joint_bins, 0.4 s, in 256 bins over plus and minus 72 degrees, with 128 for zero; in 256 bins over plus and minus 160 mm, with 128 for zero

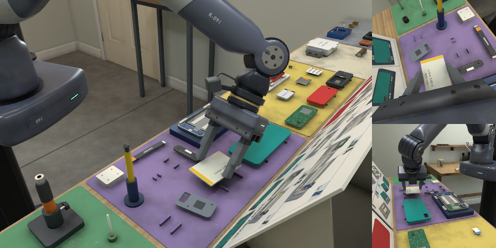R joints -12 68 57 -28 79 -41, 577 7 40, -24 -52 -82, -90 43 -1, 62. Torso joints 545. Base. Camera 713 -456 449, -33 77 -55, 92 38 -1

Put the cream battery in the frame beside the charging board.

137 125 131 155 143 170 131 128 128 128 128
